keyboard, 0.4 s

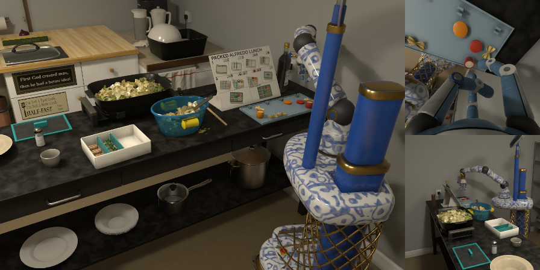R 561 704 1867, 4 100 0, 92 -3 39, 31, tips 0 29 103, 18 10 146, -18 10 147. Base. Camera 1690, 1 50 87, 100 -2 0

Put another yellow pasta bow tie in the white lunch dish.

> d15 f24 w10 e30 l1
